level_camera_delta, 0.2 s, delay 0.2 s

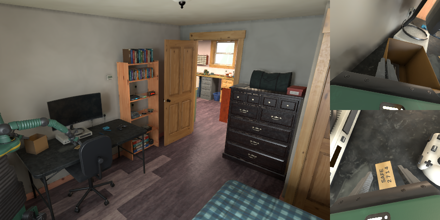R -1050 1152 2136, 13 87 47, 96 0 -28, 80. L -1583 1023 2049, 25 56 79, 95 0 -30, 4. Base. Camera 1185, 0 31 95, 100 -1 0

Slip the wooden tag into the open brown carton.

R500508503501500500500 L500501501500500500498 B500500500
